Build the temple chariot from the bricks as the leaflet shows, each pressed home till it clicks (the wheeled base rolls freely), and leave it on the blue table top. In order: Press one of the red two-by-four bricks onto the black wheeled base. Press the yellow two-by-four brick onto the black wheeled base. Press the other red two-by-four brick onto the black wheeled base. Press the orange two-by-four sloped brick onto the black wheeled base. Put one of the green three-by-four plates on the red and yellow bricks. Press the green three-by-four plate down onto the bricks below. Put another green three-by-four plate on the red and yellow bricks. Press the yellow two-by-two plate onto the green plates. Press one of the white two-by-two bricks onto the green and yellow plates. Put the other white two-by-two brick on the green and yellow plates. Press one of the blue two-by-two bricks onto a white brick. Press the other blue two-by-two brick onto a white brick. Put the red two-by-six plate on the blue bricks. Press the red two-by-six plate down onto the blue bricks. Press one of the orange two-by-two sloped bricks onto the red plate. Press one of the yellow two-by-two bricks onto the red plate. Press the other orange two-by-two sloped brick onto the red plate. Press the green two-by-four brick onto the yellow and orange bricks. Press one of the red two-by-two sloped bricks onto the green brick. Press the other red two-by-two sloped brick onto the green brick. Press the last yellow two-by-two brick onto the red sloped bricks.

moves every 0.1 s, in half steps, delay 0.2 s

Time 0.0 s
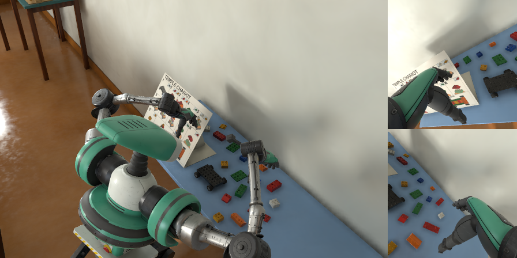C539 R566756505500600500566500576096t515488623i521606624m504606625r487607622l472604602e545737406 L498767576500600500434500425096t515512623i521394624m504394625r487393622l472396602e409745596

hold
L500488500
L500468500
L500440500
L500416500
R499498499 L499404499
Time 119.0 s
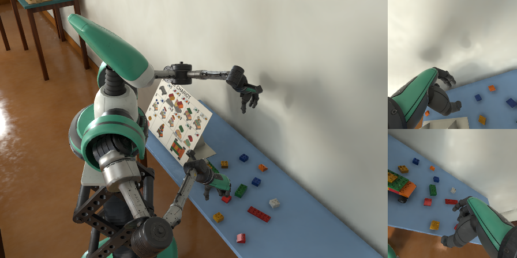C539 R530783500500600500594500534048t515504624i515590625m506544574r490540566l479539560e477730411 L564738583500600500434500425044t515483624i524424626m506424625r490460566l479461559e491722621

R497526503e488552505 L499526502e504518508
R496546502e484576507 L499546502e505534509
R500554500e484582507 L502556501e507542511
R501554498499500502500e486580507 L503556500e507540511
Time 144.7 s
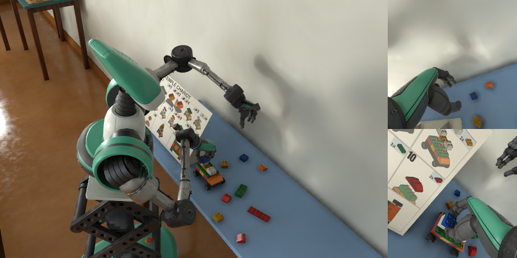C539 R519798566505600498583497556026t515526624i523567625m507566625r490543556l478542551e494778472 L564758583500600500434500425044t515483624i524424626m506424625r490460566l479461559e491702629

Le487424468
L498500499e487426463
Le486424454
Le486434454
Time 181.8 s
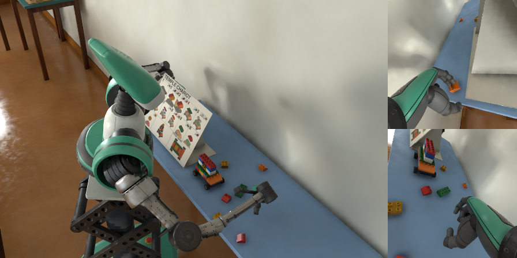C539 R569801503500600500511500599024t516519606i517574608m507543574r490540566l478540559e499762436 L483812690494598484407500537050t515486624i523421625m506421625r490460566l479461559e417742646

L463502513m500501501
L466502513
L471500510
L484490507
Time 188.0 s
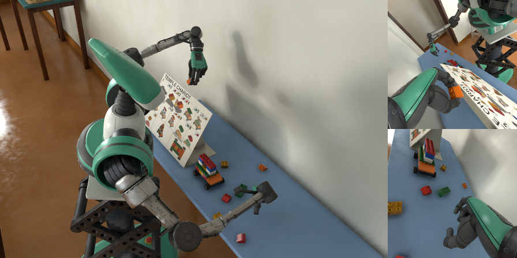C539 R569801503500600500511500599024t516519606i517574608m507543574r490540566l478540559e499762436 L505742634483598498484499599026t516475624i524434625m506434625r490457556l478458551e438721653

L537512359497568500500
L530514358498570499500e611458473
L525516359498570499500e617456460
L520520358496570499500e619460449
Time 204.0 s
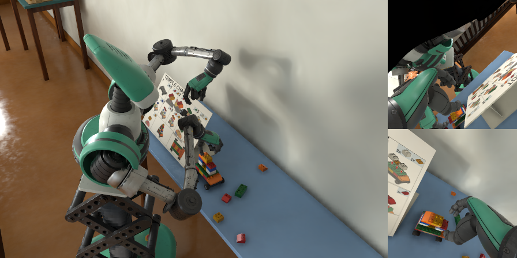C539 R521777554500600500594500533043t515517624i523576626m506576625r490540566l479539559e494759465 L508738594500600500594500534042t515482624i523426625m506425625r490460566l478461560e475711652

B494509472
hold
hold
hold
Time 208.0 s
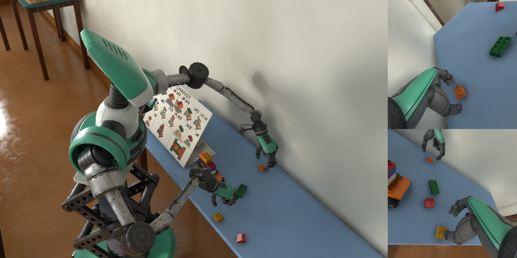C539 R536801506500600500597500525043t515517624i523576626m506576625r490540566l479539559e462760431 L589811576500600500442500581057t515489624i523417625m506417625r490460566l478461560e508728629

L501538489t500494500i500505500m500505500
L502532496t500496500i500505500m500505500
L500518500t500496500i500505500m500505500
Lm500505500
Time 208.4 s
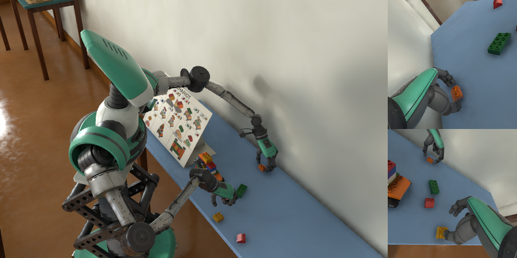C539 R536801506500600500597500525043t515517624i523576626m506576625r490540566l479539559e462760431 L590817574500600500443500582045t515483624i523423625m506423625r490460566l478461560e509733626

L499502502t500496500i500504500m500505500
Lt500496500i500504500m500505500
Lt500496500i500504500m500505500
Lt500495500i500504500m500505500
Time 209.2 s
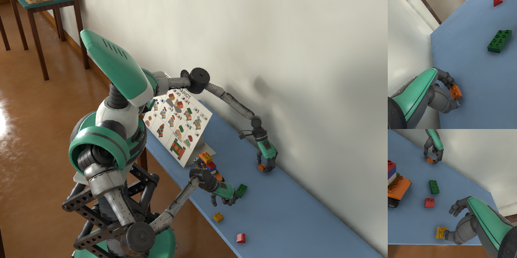C539 R536801506500600500597500525043t515517624i523576626m506576625r490540566l479539559e462760431 L590818575500600500443500582030t515477625i523432625m506433626r490460566l478461560e509733626

Lt500490498i500502499m500503498r500500498l500500498
L497502501500500500500t501485497i500503498m500506498r500500497l501500497
Lm500506498
Li499505499r500500497l501499497
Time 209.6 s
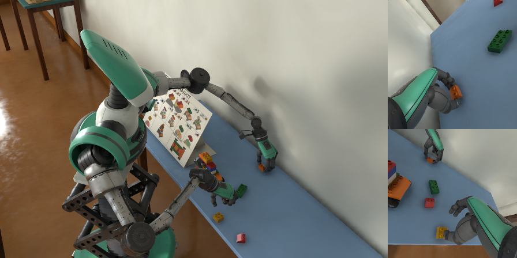C539 R536801506500600500597500525043t515517624i523576626m506576625r490540566l479539559e462760431 L590818575500600500443500582028t515476624i524433625m506433625r490460564l479461558e509733626

L496490498500502500500r500500497
L493472497500504500500l501499498
L477450492500518500500r500500497l500500498
L449438481500538500500
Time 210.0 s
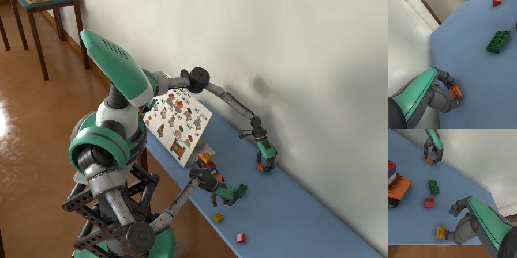C539 R536801506500600500597500525043t515517624i523576626m506576625r490540566l479539559e462760431 L589816574500600500444500583027t515475624i523433625m506433625r490460561l479460555e508732627

L420436472500558500500r500499497l500500498e480472535
L401440465497572501500e481476531
L391444463499580502500e485480524
L388448461499584502500t502488498r500499499l500499499e488486516
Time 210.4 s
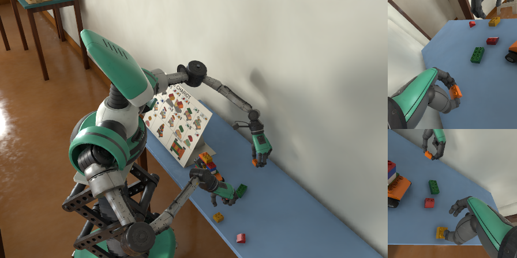C539 R536801506500600500597500525043t515517624i523576626m506576625r490540566l479539559e462760431 L575804570501600500476500597027t515475624i523433625m506433625r490459558l479460553e505726634

L389446460499584502500e495484506
L389446460499582502500e500484500
L388448461499582502500t501488497r499499499l500499499e504484495
L390448462499582502500e510484489
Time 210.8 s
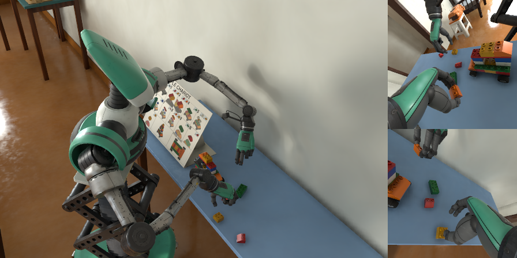C539 R536801506500600500597500525043t515517624i523576626m506576625r490540566l479539559e462760431 L553793562501600500532500595027t516475625i523433625m506433625r490458557l478459552e503723636

L396460463500578504500e516488481
L406476465501572503500e521492474
L427500473501556503500
L457520484501532503500
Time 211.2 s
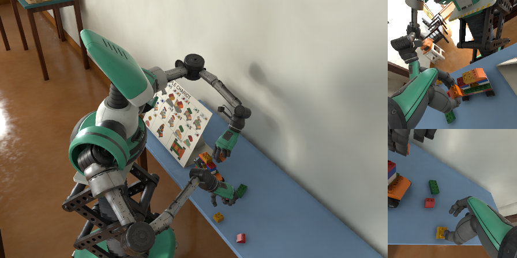C539 R536801506500600500597500525043t515517624i523576626m506576625r490540566l479539559e462760431 L532786555501600500576499565027t516475624i523432625m506433625r490458556l478458551e505720634

L481526493499514502500
hold
hold
hold
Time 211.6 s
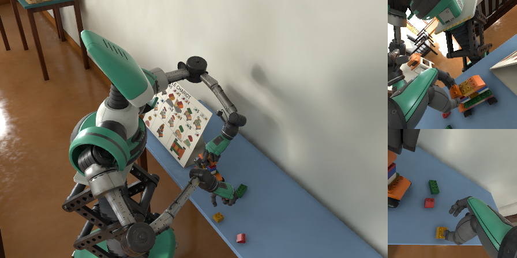C539 R536801506500600500597500525043t515517624i523576626m506576625r490540566l479539559e462760431 L526789553500600500585500553027t516475624i523432625m506433625r490458556l478458551e507722631

hold
L500500500t500489497
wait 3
L499502502500504500500
L498506504499508502500
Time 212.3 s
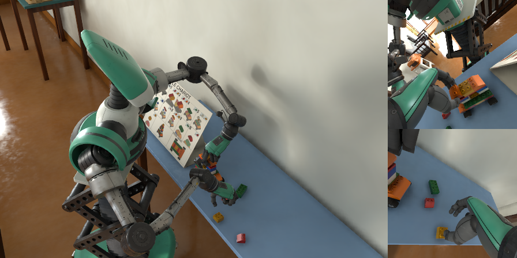C539 R536801506500600500597500525043t515517624i523576626m506576625r490540566l479539559e462760431 L526789553500600500585500553027t516475624i523433625m506433625r490458556l478458551e507722631

L500506504499508502500
L500504504499506502500
L499504502500504500500
L499504502
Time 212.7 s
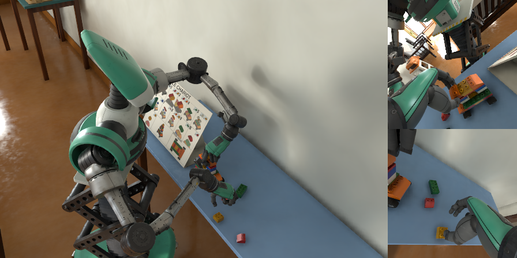C539 R536801506500600500597500525043t515517624i523576626m506576625r490540566l479539559e462760431 L526790554499600499587501549027t516475624i523433625m506433625r490458556l478458551e507723631

L500504500
L500504500
L496504498
L495504497
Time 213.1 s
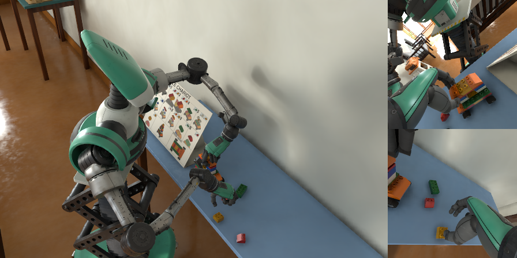C539 R536801506500600500597500525043t515517624i523576626m506576625r490540566l479539559e462760431 L526791554499600499588501548027t516475624i523433625m506433625r490458556l478458551e507723631

L496504498
L500504500
L500506500
L500508500
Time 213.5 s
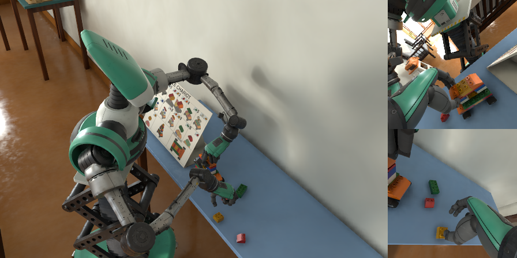C539 R536801506500600500597500525043t515517624i523576626m506576625r490540566l479539559e462760431 L526792554499600499588501548027t515476624i523433625m506434625r490458556l478458551e507723631

hold
hold
hold
L500512500t500485497i500506498m499507498
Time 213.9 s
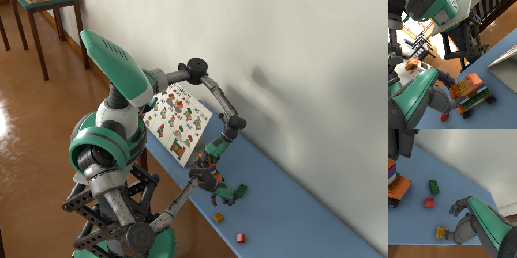C539 R536801506500600500597500525043t515517624i523576626m506576625r490540566l479539559e462760431 L526792554499600499588501548027t515476624i523433625m506434625r490458556l478458551e507723630

L499518502t501476493i499511497m499511496l500500501
L499520502t502470490i499513496m499514495
L499520502
Lr500499500l501500500
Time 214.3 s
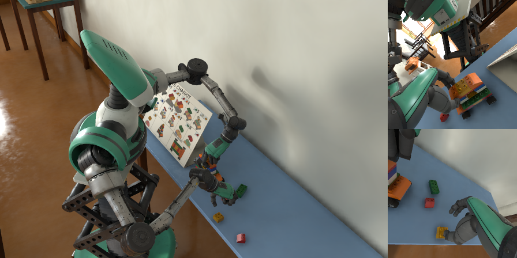C539 R536801506500600500597500525043t515517624i523576626m506576625r490540566l479539559e462760431 L526793554500600499588501548026t515475624i523434625m506435625r490458556l478458551e507724630

Lt503470490
L501510503
L499502502
hold
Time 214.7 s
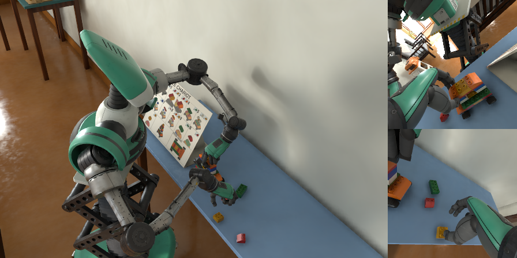C539 R536801506500600500597500525043t515517624i523576626m506576625r490540566l479539559e462760431 L526793554500600499588501548026t515475624i524434625m506435625r490457556l478458551e507724630

hold
hold
hold
L500504500
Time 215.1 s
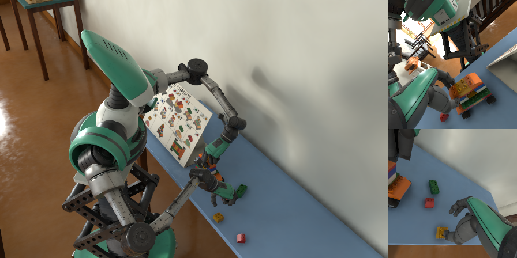C539 R536801506500600500597500525043t515517624i523576626m506576625r490540566l479539559e462760431 L526793554499600499588501548026t515475624i524434625m506434625r490457556l478458551e507724630

hold
Rt500497500i500504500m501504500 Lt502478494i499509498m500510496
Rt500493500i500507500m501507500 L500502500t500494499i500503499m500503499
L499500502t500501500i500499500m500499500
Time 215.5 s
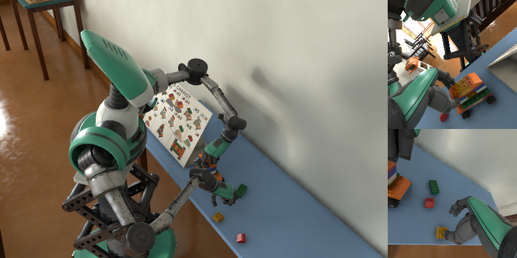C539 R536801506500600500597500525045t515517624i523577626m506576625r490540566l479539559e462760431 L526793554499600499588501548026t515475624i524434625m506434625r490457556l478458551e507724630

Rm500504500 L500498500t500501500i500499500m500499500
L500494500t500501500i500498500m500498500e501490498
L500478500t500502500i500498500m500498500
R503500503500502500500 L503460508t500506500i500494500m500493500r500501502l500501501
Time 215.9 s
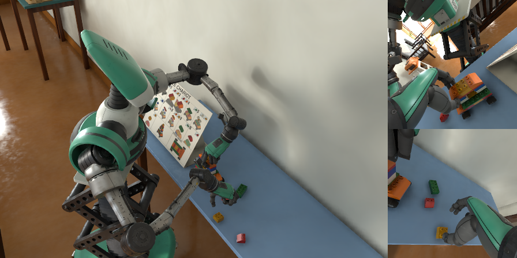C539 R536801506500600500597500525057t515511624i523582626m507583625r490540566l479539559e462760431 L526792554499600499588501548031t515477624i524432625m506432625r490457556l478458551e507724630

R511504518500512500500 L511446534500504500500t500505500i500494500r500502503l500502504
R523506535500524500500 L521446565500508500500t500503500i500496500r500501503l500501504
R541510559500540500500 L533462597500510500500r500501506l500500503
R555514576500554500500 L539486620502512501500r500501505l500500503e466492540
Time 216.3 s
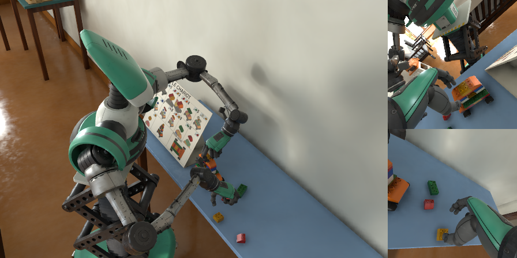C539 R538801509500600500599500517057t515510624i523583626m506583625r490540566l479539559e465762435 L528783560500600499589501545042t515482624i524425625m506426625r490459559l478460555e505720634

R564518591499564497500 L542502629502512501500r500501505e469494534
R567518597499566497500 L536516631502510501500t500499500r500500502e467500533
R562518590499562497500 L525536628502504501500r500500502l501500501
R552518577499554497500e544482635 L511554620503496499500
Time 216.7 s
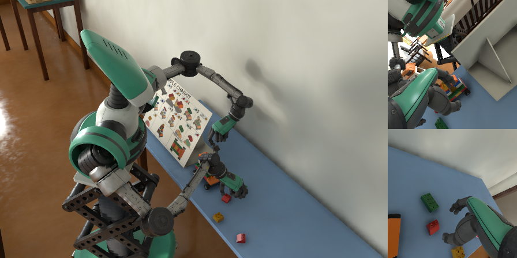C539 R551805526499600501597501476057t515510624i523583626m506583625r490540566l479539559e478767461 L536782584499600499592501539042t515482624i524425625m506425625r490460565l478460557e498719642

R536522552499538497500e532476594 L496570599503488499500l501500501
R521520530499522497500e521476554 L487574576503484499500l500501501
R509514509498510499500e512486521 L485564546503488499500
R504504502 L490544526503492499500
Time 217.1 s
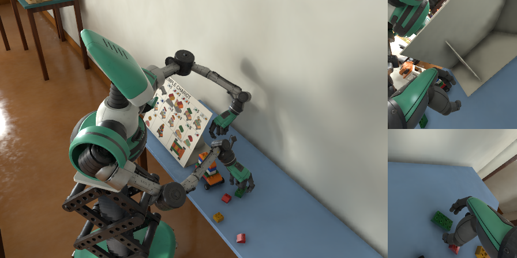C539 R559810537499600500587500450057t515510624i523583626m506583625r490540566l479539559e485763481 L536795605499600500590501545041t515481624i524425625m506425625r490460566l479460559e490723648

L496522509l501500501
R500498500
L500500500
hold
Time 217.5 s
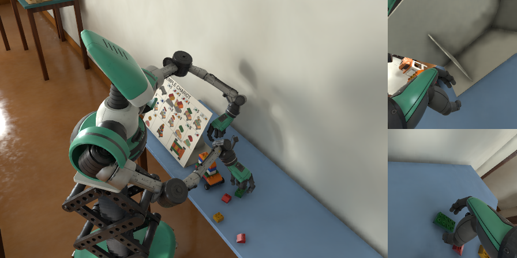C539 R559810538500600499586500449057t515510624i523583626m506583625r490540566l479539559e486762482 L535801608500600501588500548041t515481624i524425625m506425625r490460566l479461560e489725649

hold
R500502500t500502500
R504514502501500498500t500506500i500496500m500495500e502496501
R505526504e505490503
R503530503t500505500i500496500m500495500e505490503
R502528501t500504500i500495500m500495500e504494502
